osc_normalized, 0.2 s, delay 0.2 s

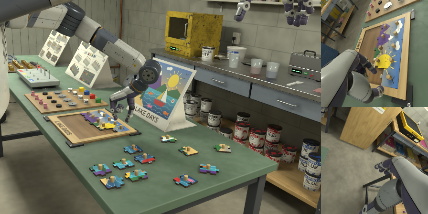R 606 -13 469, 0 0 -100, 100 0 0, 96, tips 15 -12 123, 21 106 124, 4 106 125, -13 107 122, -28 104 102. L 421 540 63, -2 1 -100, 83 -56 -2, 18, tips 16 -24 124, 16 -70 125, 7 -43 73, -10 -41 63, -21 -39 58. Camera 247 -568 478, 27 91 -31, 96 -26 7

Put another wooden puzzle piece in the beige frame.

[0.000, 0.001, 0.000, 0.000, 0.000, 0.000, -1.00, 0.000, 0.000, 0.000, 0.000, 0.000, 0.000, 0.000, 0.000, 0.000, 0.000, 0.000, 0.000, 0.000, 0.000, 0.000, 0.269, -0.168, 0.000, -0.005, -0.008, -0.404, 0.62, 0.000, 0.000, 0.000, 0.000, 0.000, 0.000, 0.000, 0.000, 0.000, 0.000, 0.007, 0.005, 0.000, 0.000, 0.000]
